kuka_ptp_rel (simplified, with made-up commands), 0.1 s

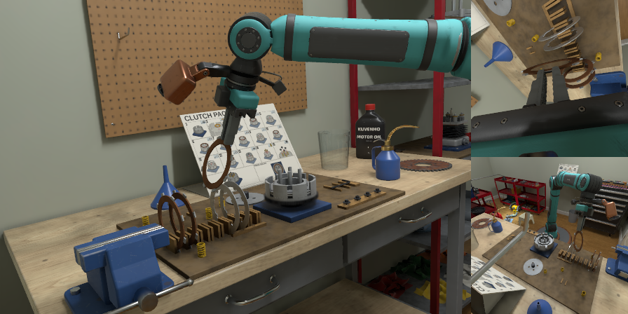R joints -39 7 74 -15 78 -32, 671 416 243, 42 2 -91, -86 33 -39, 11. Camera 3 968 361, 75 -64 -19, -66 -75 -8

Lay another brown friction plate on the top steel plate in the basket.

PTP_REL {A1 2.27, A2 -2.72, A3 3.97, A4 3.31, A5 -5.02, A6 -0.07}
GRIP(0.1)
